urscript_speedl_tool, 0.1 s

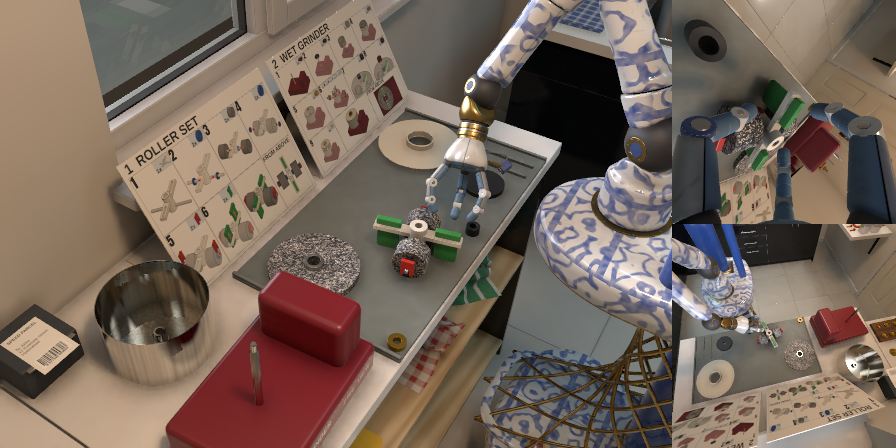R 246 992 1124, -23 72 -66, -23 -70 -68, 69, tips 0 -42 147, 37 21 147, -37 21 147. Base. Camera 1961, 1 67 74, 100 -1 0

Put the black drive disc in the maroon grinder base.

speedl(in_tool([0.000, 0.000, 0.000, 0.00, 0.00, 0.00]), a=5)
rq_move(107)
set_thumb([0.000, -0.099, 0.001])
set_index([0.111, 0.060, 0.000])
set_middle([-0.110, 0.060, 0.000])
set_base([0.000, 0.000, 0.00])
